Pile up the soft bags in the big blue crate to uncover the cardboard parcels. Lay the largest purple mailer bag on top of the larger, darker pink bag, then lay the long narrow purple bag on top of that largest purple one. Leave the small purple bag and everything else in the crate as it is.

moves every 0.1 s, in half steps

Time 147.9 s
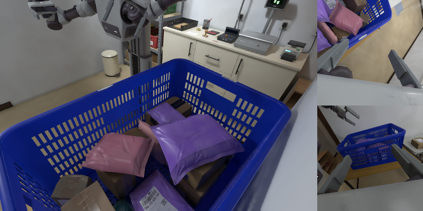C541 R371554473567512427427499432104e316586572 L468546403461573444409459508104e548511468

R500498503 L500498503
L500508500501490498500
L498524493504476495500
L497536490505466494500
L497538488505460494500
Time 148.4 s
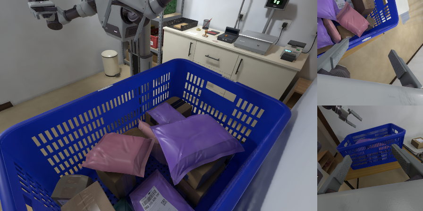C541 R371554473567512427427499432104e316586572 L468551400475576440408462490104e543504467

L501540488504460495500
L504540488504462495500
L508540486504462495500
L511540486502460497500
L513542483501460496500
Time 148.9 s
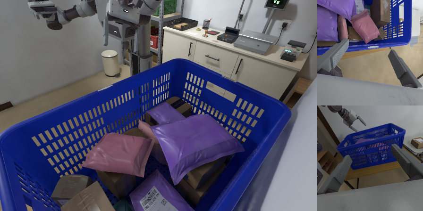C541 R371554473567512427427499432104e316586572 L470563396500579438417466456104e525490462

L517542481501460496500
L522542479500462497500
L527542478497462498500
L533544477496462499500
L537546475496462499500
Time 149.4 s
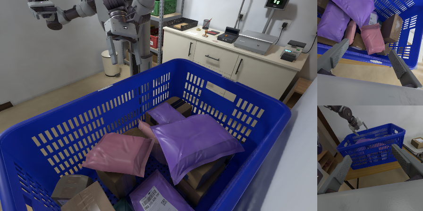C541 R371554473567512427427499432104e316586572 L476575390524577442436467430104e506486451

L543548470494462498500
L549548467491462498500
L557548466489462501500
L567550463486464502500
L578552462483466502500
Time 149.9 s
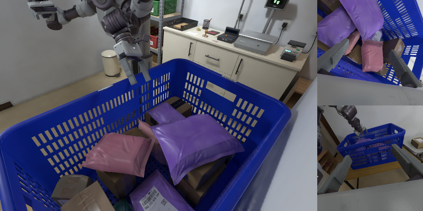C541 R371554473567512427427499432104e316586572 L491588380544572446463460416104e497493438

L587554459481466505500
L590552459478470508500
L596550461477474510500
L597548466475478513500
L596546473474480518500
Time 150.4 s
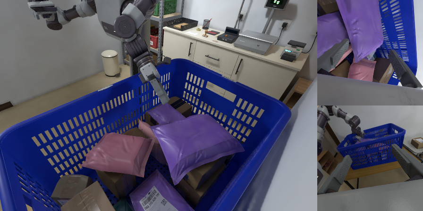C541 R371554472567512427427499432104e316586572 L515602369551566445489441420104e508508431

L588540485476484522500
L571532497478488521500e588538530
L552524508483492522500e572524538
L536520515484494523500e561512542
L523518523488496526500
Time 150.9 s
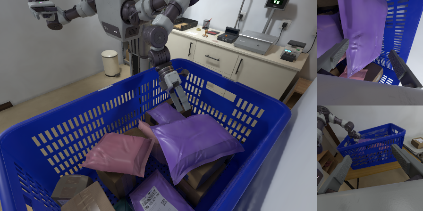C541 R372554473567512427427499432104e316586572 L530610369544565439508429430104e530516439

L517516531491498528500
L511514539492496529500
L501514544495496529500
L497508536497498523500
hold
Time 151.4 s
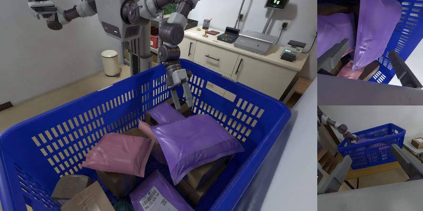C541 R372554473567512427427499432104e316586572 L532614378529571435529429436104e539513452

hold
hold
L500502500
L506512489
L512526479
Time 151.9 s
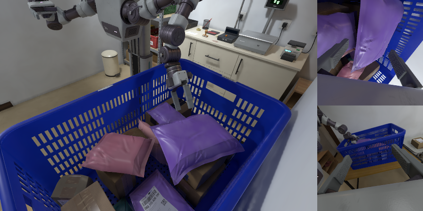C541 R371554472567512427427499432104e316586572 L533615377529571436529429435104e540514452

L515534471500502500500
L516536469
R500500503 L516534469
L513532470
L513532470498502499500
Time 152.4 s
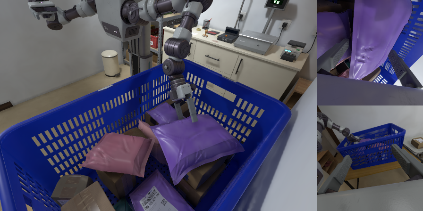C541 R371554473567512427427499432104e316586572 L537626367528571435528430435103e541524446

L514532473500502500496
L514530473
L512528474500500500487
L509518482
L507506488498500499482
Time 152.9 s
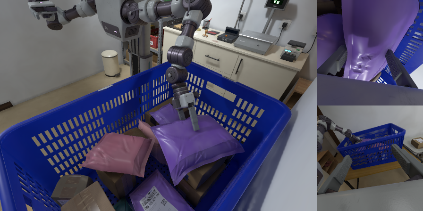C541 R371554473567512427427499432104e316586572 L540630361528571435528430434081e541531443

L505498491
L505496491498500499490
L503492492500500500490
L505490494499500502490
L505488494497500500490
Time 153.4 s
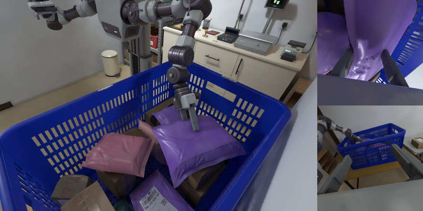C541 R372554472567512427427499432104e316586572 L541629358528571435528430435058e541531443

L505488494498500499490
L502488494500500500490
L502488497500500500490
L502486497500500500490
L503482500500500500490
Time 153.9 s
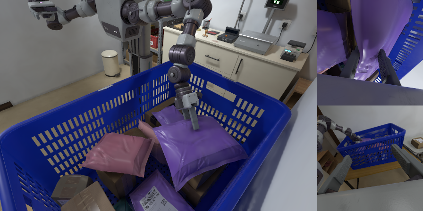C541 R371554472567512427427499432104e316586572 L541627356528571435527429435040e541530443

L500478503500500500490
L498474506500502500490
L496460502502502501490
L498442496502504501490
L497418488502508501490
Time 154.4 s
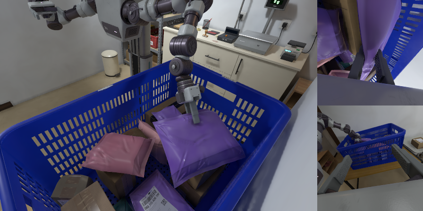C541 R372554472567512427427499432104e316586572 L541617355526571435526430433023e541525446

L496396482503510500490
L497384480504512501490e486442522
L495384481503512502490e483444519
L496382479502512501500
L496392482502512501500
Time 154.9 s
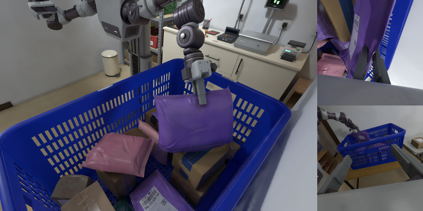C541 R371554472567512427427499432104e316586572 L540591350519574435520432429014e538511452

L497410485502510501494
L497432490500506500494
L498460496
hold
hold
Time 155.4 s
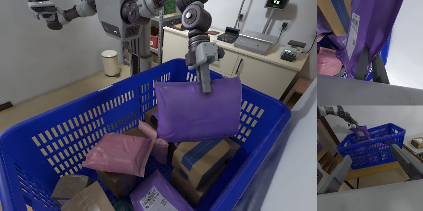C541 R371554472567512427427499432104e316586572 L540577347515574435516433427011e535505454

hold
hold
hold
L499492507
L501492508
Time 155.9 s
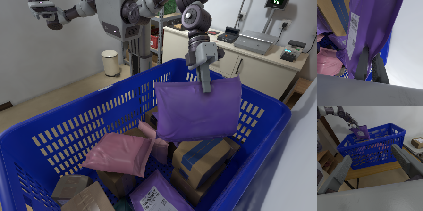C541 R372554472567512427427499432104e316586572 L540577347515574435516433427011e535505454

hold
hold
hold
hold
hold
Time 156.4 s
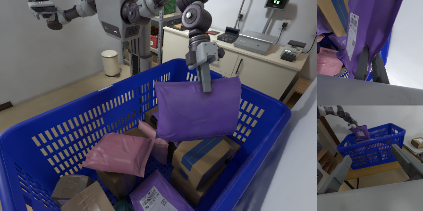C541 R372554472567512427427499432104e316586572 L540577347515574435517433427011e535505454

hold
L499494504
hold
hold
hold
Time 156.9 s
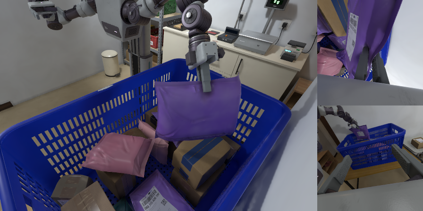C541 R372554472567512427427499432104e316586572 L540576347515574435517433427011e535505454

hold
hold
hold
hold
hold
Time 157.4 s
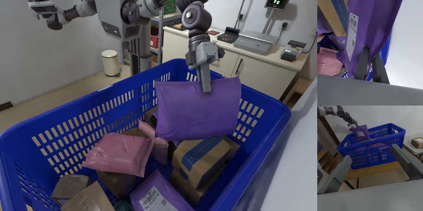C541 R372554472567512427427499432104e316586572 L540577347515574435517433427011e535505454

hold
hold
hold
hold
hold
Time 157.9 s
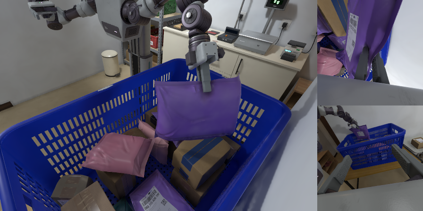C541 R372554472567512427427499432104e316586572 L540577347515574435517433427011e535505454

hold
hold
hold
hold
hold
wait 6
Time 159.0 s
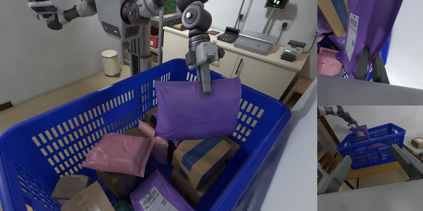C541 R372554472567512427427499432104e316586572 L540577347515574435517433427011e535505454

hold
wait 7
L469494501500512500500
L438494498500526500500
L417496496497534500500
L404496497497538500500
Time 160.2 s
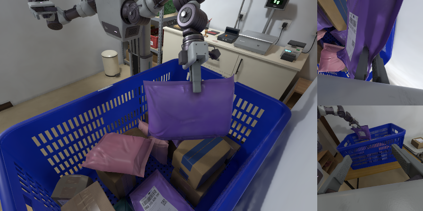C541 R372554472567512427427499432104e316586572 L532576346508575434508433426011e535505454

L402496495499540502500e489502484
L402496495499540502500
L402498493499538502500
L399498487499540502500
L398498482499540502500
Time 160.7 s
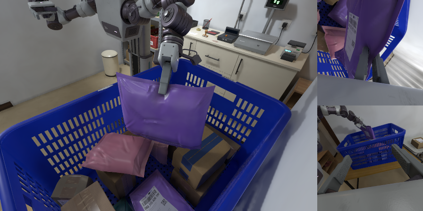C541 R372554472567512427427499432104e316586572 L503577343482574436479433429011e532507449

L396500478499538502500
L392502470499538502500
L393504462497538500500
L395506459497536500500
L399508457499534502500
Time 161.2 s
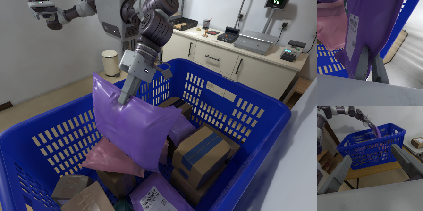C541 R371554472567512427427499432104e316586572 L475580333461575446456433440011e519512434

L410520463499530502500
L426538471499524502500
L455554486499516502500
L486564499
L507566511496502502500
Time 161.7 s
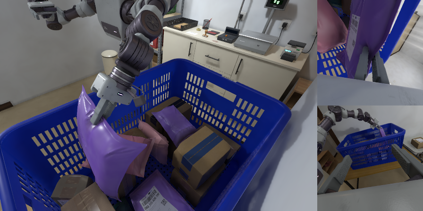C541 R371555472567512427427499432104e316586572 L459592326451575455445434449011e507522422

L518562519
L526548528498500503500
L536538538496500505500e541516512
L543528543496500505500e551512522
L546522545496500505500e556514526
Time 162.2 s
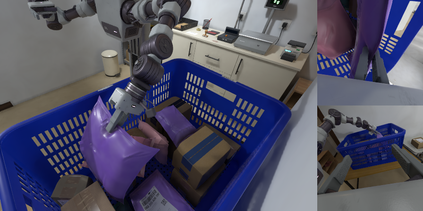C541 R371554472567512427427499432104e316586572 L466606332449572453447430451011e517527425

L545524547496500505500
L541528545
L538532539498500503500
L535534537
L531536534499500502500
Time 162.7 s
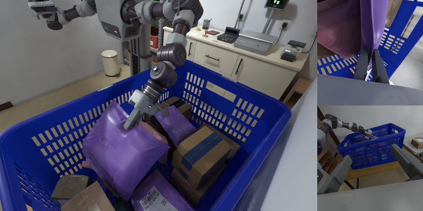C541 R372554472567512427427499432104e316586572 L477614342447569450450427453011e531533432

L528534532497502500500
L528536529
L525536527499500502509
L522532524
L520526520499500502510
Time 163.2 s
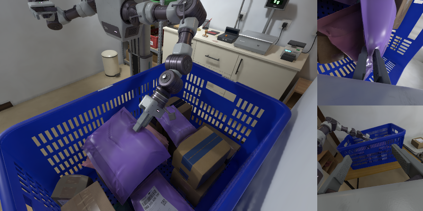C541 R372554472567512427427499432104e316586572 L483624349445567450451426454013e535537435

L510514513500500500510
L501500506500500500513
L497492500
L497490500498500499525
L502484507
